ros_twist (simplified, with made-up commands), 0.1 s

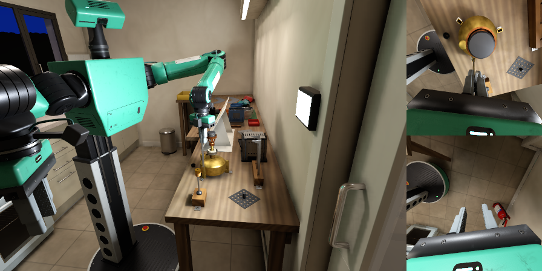R 424 -551 325, 0 -1 -100, 61 -79 0, 34. L 446 114 200, 0 0 -100, 96 -29 0, 4. Base. Camera 789 -705 566, -36 86 -36, 93 37 -5

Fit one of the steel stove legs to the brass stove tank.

right_twist: {linear: {x: 0.000, y: 0.000, z: 0.000}, angular: {x: 0.00, y: 0.00, z: 0.00}}
right_gripper: {position: 0.034}
left_twist: {linear: {x: 0.000, y: 0.000, z: 0.000}, angular: {x: 0.00, y: 0.00, z: 0.00}}
left_gripper: {position: 0.000}
cmd_vel: {linear: {x: 0.000, y: 0.000}, angular: {z: 0.00}}
